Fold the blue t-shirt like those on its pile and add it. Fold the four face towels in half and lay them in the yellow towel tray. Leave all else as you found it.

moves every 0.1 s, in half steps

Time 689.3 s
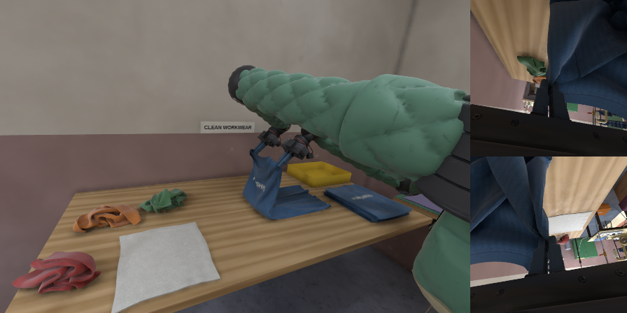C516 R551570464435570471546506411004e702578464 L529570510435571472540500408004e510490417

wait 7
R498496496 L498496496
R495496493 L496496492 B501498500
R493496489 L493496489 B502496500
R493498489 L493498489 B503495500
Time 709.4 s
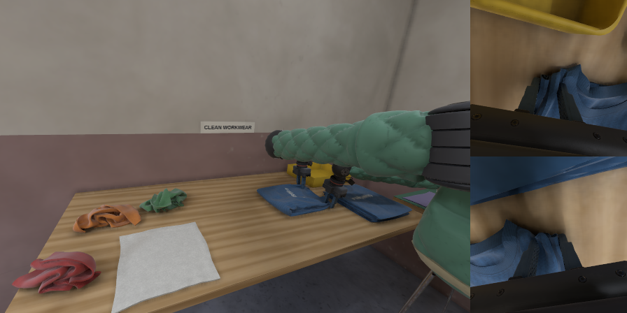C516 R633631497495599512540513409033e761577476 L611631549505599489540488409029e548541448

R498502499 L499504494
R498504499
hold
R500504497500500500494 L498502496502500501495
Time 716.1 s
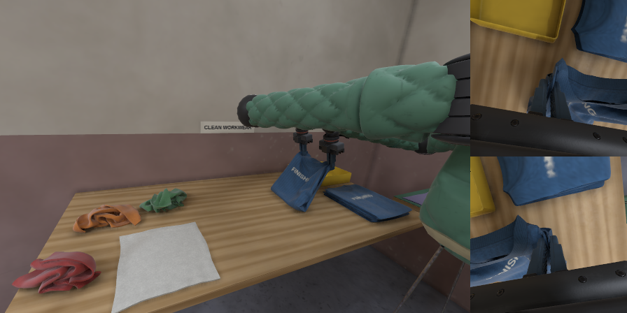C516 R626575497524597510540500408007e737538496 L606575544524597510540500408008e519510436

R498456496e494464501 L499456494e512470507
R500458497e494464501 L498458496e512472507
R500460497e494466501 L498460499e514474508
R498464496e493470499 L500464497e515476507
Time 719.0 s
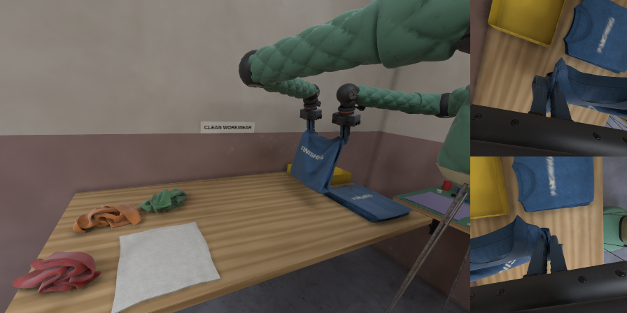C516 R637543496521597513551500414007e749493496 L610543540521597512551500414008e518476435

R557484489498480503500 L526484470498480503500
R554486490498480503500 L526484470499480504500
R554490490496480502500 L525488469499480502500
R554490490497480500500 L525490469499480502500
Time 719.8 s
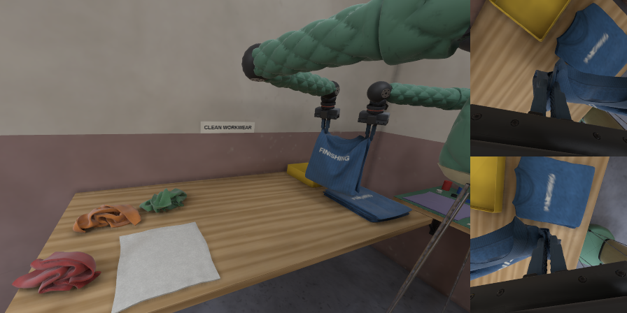C516 R663539492512598514575500434007e780484482 L624540526512598514575500434008e520471437

R558492488496478502500 L535492459498478503500
R558494488496480502500 L535494459496478502500
R557496489497480500500 L535494459497480500500
R556496491497478500500 L536496457497480500500
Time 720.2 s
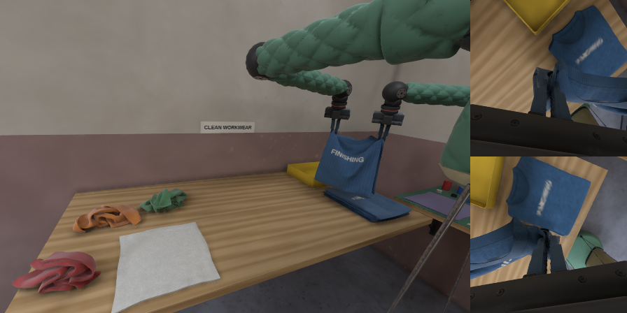C516 R676539490509599514585500448007e794480472 L632539517509599514585500447008e522469439

R553496491497478500500 L538498456496478502500
R553496491499480502500 L536498457498478503500e528500517
R556496491499480502500 L538496456499478502500e526498516
R555496492497478500500 L538494456497478500500
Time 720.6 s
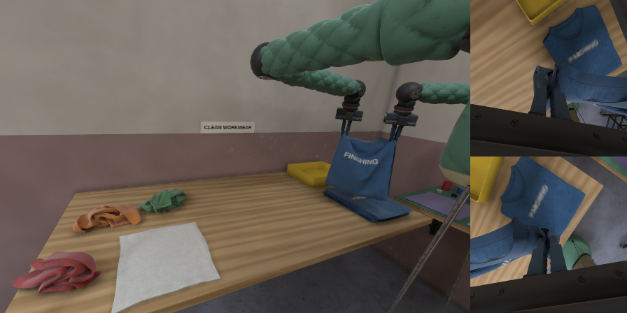C516 R689539489505599513593500462007e807475459 L641539508505599514593500462008e526469441

R552496493497478500500 L536494457497478500500
R549498493497478500500 L538498456497478500500
R548496495497478500500 L539498454497478500500
R546496493497478500500 L538498456497478500500
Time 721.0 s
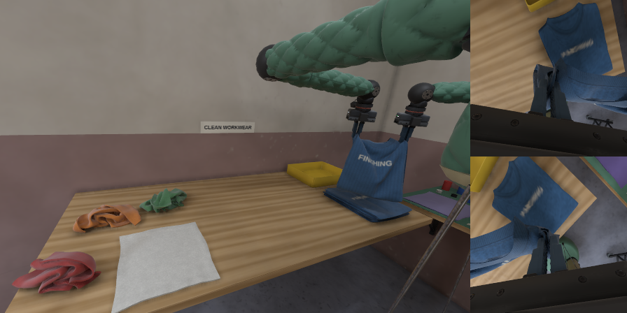C516 R700539488503599512598500478007e817469447 L650539499503599512598500479008e531470444

R545496492497478500500 L536498455497480500500e533504516
R545498492497478500500 L539498454497478500500
R543500491498478499500 L539498452497478500500
R540500491498478499500 L537500453497478500500
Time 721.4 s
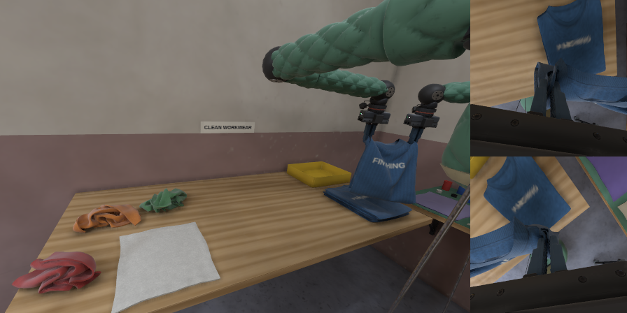C516 R710539487501599511600500496007e824464436 L658539489500599511600500495008e537470446

R539498493497478500500 L537500453497478500500
R533500493497478500500 L535500453497478500500
R529500495498478499500 L533500455497478500500
R527502496498478499500 L531502455498478499500e534514512
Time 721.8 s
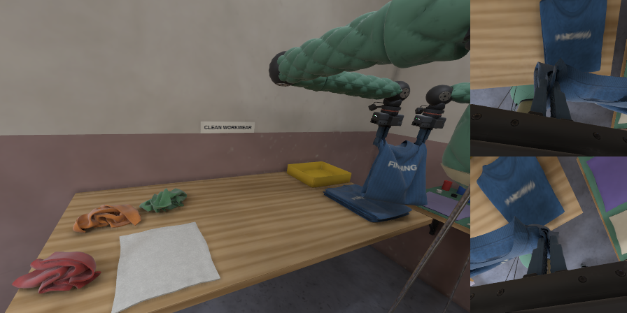C516 R718540486499600509599500513007e828460428 L666540480499600509599500512008e543473449

R521502496500478500500 L529502457498478499500e530508511
R519502495500478500500 L528504458500478500500e533516511
R518504497500478500500 L526506457500478500500e531520509
R515506497500478500500 L526506457500478500500e531518509
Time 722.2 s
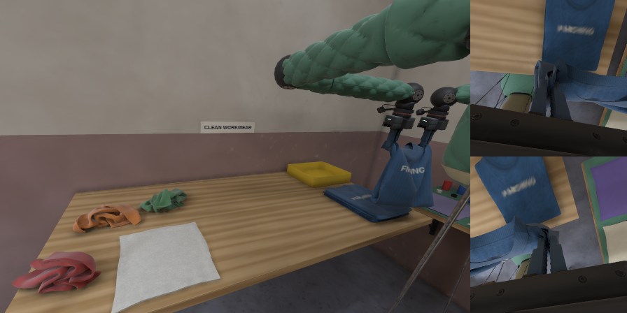C516 R722542486497600508596500529007e830457422 L673542471498600508596500529007e549475451

R514506498500480500500 L524504463500478500500e531514509
R510504497500484500500 L519504469500482500500
R504502498501488498500 L512504476500488500500
R500498497501494498500 L504500485500494500500
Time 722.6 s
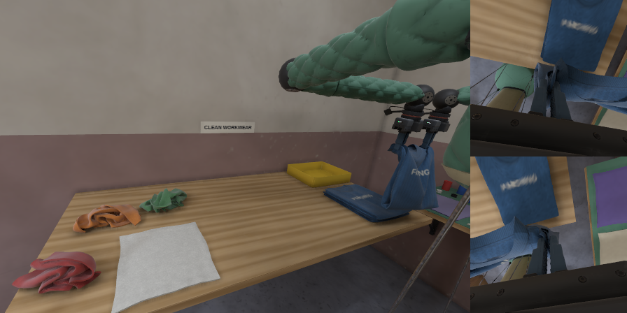C516 R724544486497600508592500540007e831456420 L677543466496600508592500540007e553478452

R498496496500498500500
hold
hold
hold
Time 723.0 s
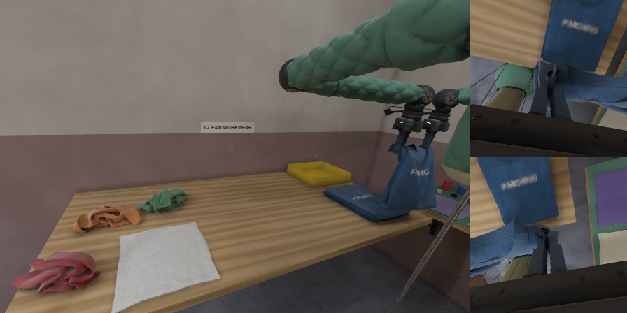C516 R724543486497600508592500540007e831456420 L677543465496600508592500540007e553478452

hold
hold
hold
hold
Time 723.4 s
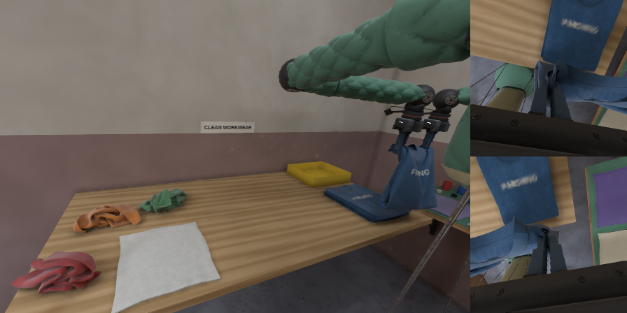C516 R724543486497600508592500540007e831456420 L677543465496600508592500540007e553478452

hold
hold
hold
hold
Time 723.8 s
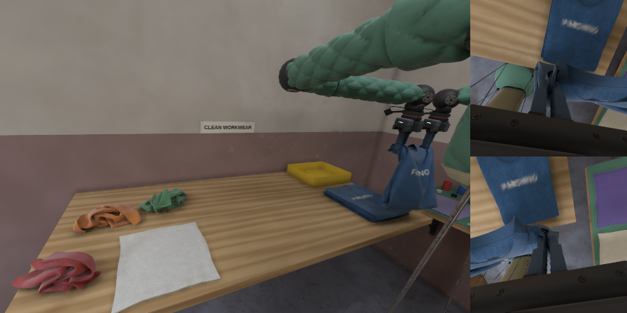C516 R724543486497600508592500540007e831456420 L677543465496600508592500540007e553478452

hold
hold
hold
hold
hold
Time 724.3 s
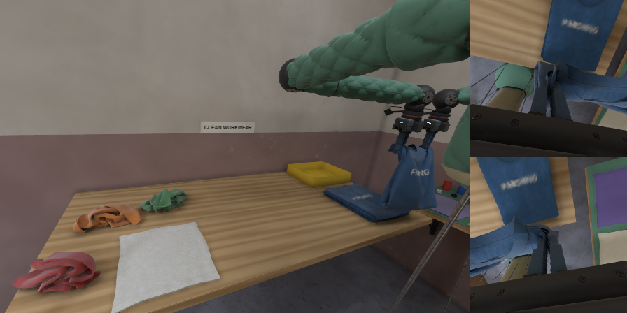C516 R724543486497600508592500540007e831456420 L677543465496600508592500540007e553478452

hold
hold
hold
R495504506 L496504505
R490512515 L492512514
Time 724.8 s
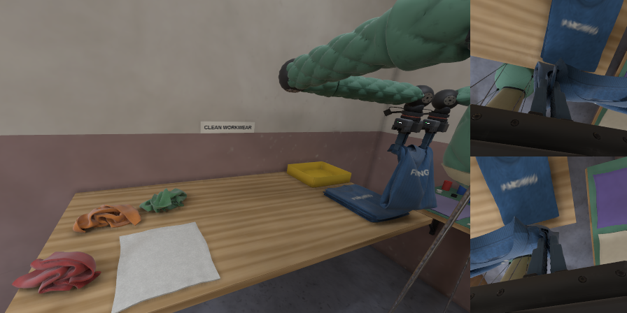C516 R723544487497600508592500540007e831457421 L676544466496600508592500540007e553478452

R487520523 L487522523
R484528526 L486530527
R488536521 L488536521
R492540514 L490538515
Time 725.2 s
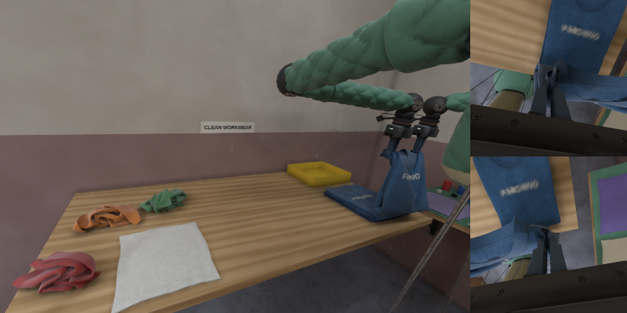C516 R721552493497600508592500540007e828460428 L674552472496600508592500540007e552482451

R493540509504498501500 L494540511503500500500
R493538512 L493540509504498501500
R491536518504500501500 L489536517e510514500
R486532524 L484532526503500502500
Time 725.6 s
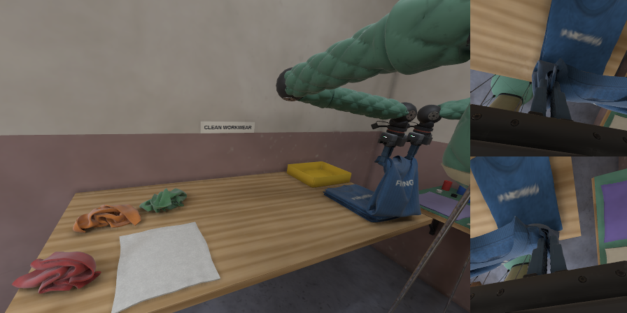C516 R719561497496599510591500540007e826464433 L672561476496599510591500541007e551486450

R484530530502500501500 L484532530
R481530533502500501500 L484530533
R485528532 L482528532501500498500
R484528530 L484530530
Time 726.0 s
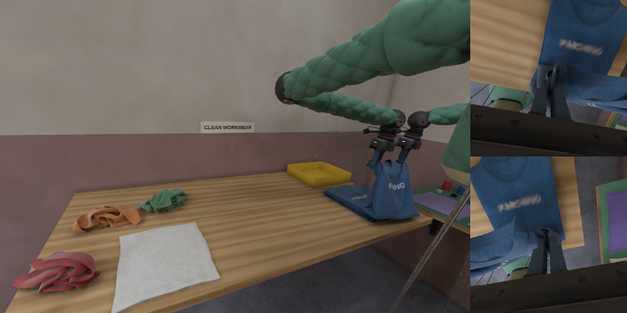C516 R716569505495599511592500540007e822469440 L669569484495599511592500540007e551489449

R485528529 L485528529
R485528529 L484528530
R485528529 L485528529e510514500
R484528530e473524537 L485530529e512512502
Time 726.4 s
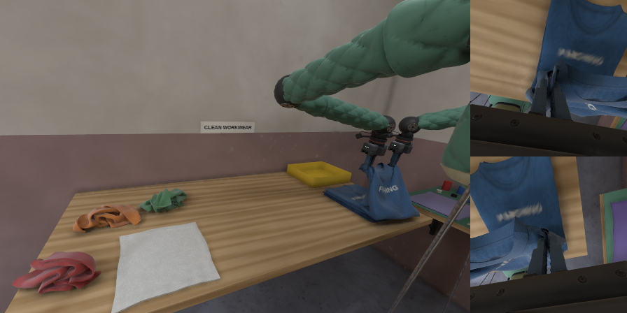C516 R712576512495599511592500540007e817474446 L665576492495599511592500540007e550492448

R484528530e470524538 L485528529
R486528530e474522533 L485528529
R486530527 L484530530
R485528529 L485530529
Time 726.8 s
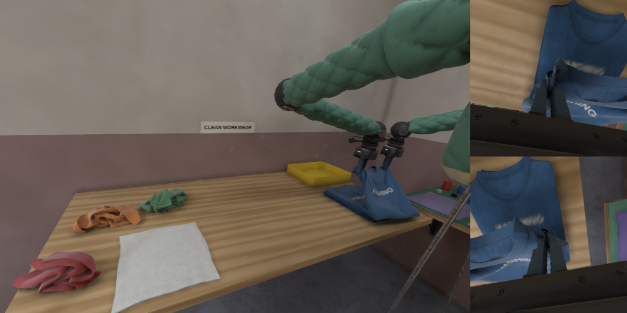C516 R709583520495599511591500540007e812478452 L662584499496599511592500540007e551494448

R483530528 L485530529500500500500
R485530529498500499500 L485530529
R485530529 L485530529498500499500
R485530529498500499500 L485530529
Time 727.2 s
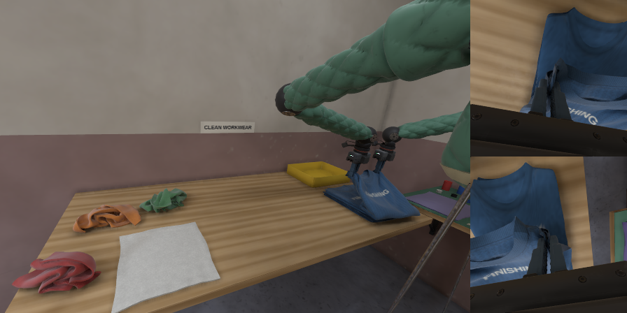C516 R706591527496599509592500540007e807484458 L659591506496599509592500540007e552499447

R486530527498500499500 L486530527498498499500
R486530527498500499500 L486532524
R486530527498500499500 L487532526497500498500e523520500
R486530527497500498500 L487530526497500498500
